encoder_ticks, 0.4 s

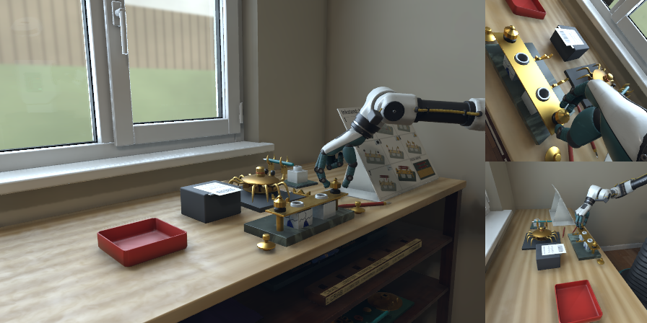R joints 0 58 105 49 -59 15, 463 -468 91, 0 0 -100, 100 0 0, 29, tips 15 25 124, 24 69 125, 7 69 125, -9 40 59, -22 41 53. Torso joints 318. Base. Camera 384 495 317, 32 -93 -18, -95 -32 -2
2049,2705,3241,2607,1376,2213,29,15,25,124,24,69,125,7,69,125,-9,40,59,-22,41,53,318,0,0,2048

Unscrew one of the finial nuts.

2166,2450,3238,2132,1064,2638,24,15,29,124,24,64,125,7,65,125,-10,40,66,-21,39,60,318,0,0,2048
